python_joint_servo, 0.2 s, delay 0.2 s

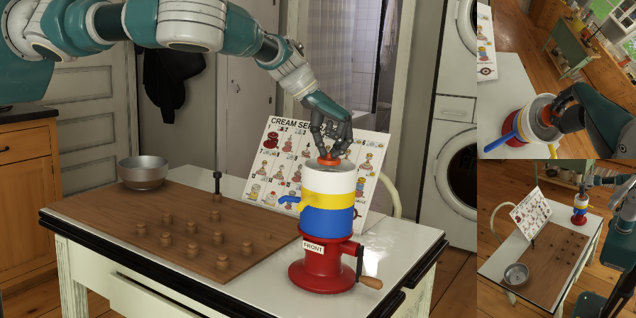R joints 54 99 -67 105 53 -65 80, 414 -576 1071, 0 -1 -100, 51 -86 1, 5, tips 14 36 124, 24 56 125, 6 57 125, -10 43 56, -22 42 51. Torso joints 815. Camera -517 -962 1329, 80 53 -27, 56 -83 2
arm.servo_j([0.947, 1.731, -1.177, 1.839, 0.929, -1.136, 1.394])
arm.gripper.move(0.005)
arm.move_thumb(0.014, 0.036, 0.124)
arm.move_index(0.024, 0.056, 0.125)
arm.move_middle(0.006, 0.057, 0.125)
arm.move_ring(-0.010, 0.043, 0.056)
arm.move_little(-0.022, 0.042, 0.051)
torso.move(0.815)

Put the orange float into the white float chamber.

arm.servo_j([0.954, 1.734, -1.208, 1.833, 0.916, -1.112, 1.402])
arm.gripper.move(0.000)
arm.move_thumb(0.016, 0.046, 0.121)
arm.move_index(0.023, 0.051, 0.123)
arm.move_middle(0.006, 0.053, 0.123)
arm.move_little(-0.021, 0.041, 0.051)
